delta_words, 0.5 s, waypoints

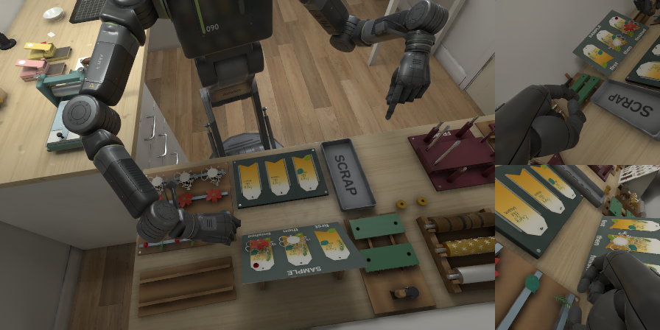R -134 717 207, 4 100 0, 99 -4 14, 8, tips 17 30 106, 18 64 108, 7 43 74, -10 40 66, -22 39 60. L 357 585 515, -9 96 -26, 29 28 92, 0, tips 33 -78 94, 29 -110 122, 6 -40 64, -10 -38 59, -22 -38 55. Base. Camera 747, -8 86 50, 100 9 0

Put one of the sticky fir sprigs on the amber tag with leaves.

R down 23 away 12 cw 3 tipleft 1t500500500i500500500m500500500r500500500l500500500 L right 0t500500500i500500500m500500500r500500500l500500500 B500500500
